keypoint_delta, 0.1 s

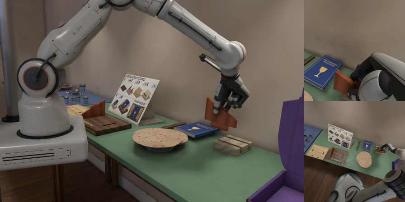R 296 230 956, -22 94 25, 76 0 65, 7, tips 21 52 176, 34 80 178, 9 81 178, -14 61 79, -31 59 72. Base. Camera 419, 1 20 98, 100 -4 0

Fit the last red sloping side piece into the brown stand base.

R500500500506500504495500494t501510497i499494498m500495498r500500500l501500500 B499502500
